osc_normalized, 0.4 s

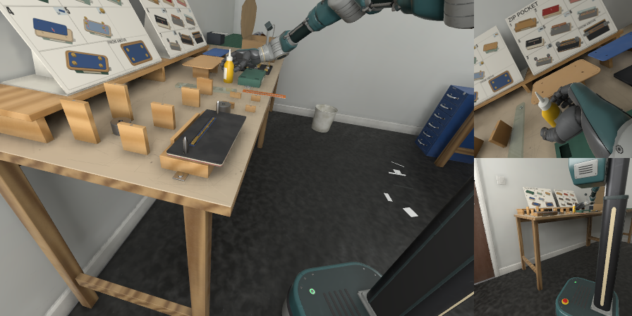R 367 -738 860, 72 52 -46, 59 -81 0, 57, tips 15 11 125, 21 83 126, 4 84 125, -12 84 122, -27 86 109. Base. Camera 533 197 1075, -20 -80 -57, -98 19 8

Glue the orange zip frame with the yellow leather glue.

[-0.003, -0.004, -0.007, 0.000, 0.000, 0.000, -0.19, 0.000, 0.007, 0.000, 0.001, -0.009, 0.000, 0.000, -0.011, -0.001, 0.000, -0.012, 0.000, 0.000, -0.013, 0.000, 0.000, 0.000, 0.000]
